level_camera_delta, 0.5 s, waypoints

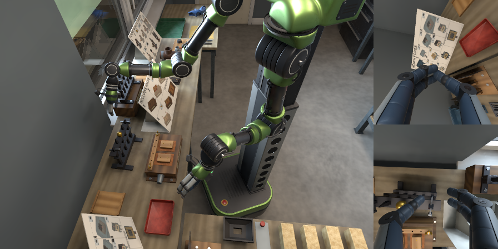R -468 943 916, -24 97 4, -1 -5 100, 44, tips 0 -31 145, 12 30 146, -12 31 147. L -69 879 392, -67 56 -49, 40 83 40, 0, tips 0 4 143, 12 -4 146, -12 -4 146. Base. Camera 1214, -5 77 64, 100 6 0

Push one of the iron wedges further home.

R500500500500500500473t500515500i500486500m500485500 L471514543500512501511t500513501i500491501m500489501 B500500500
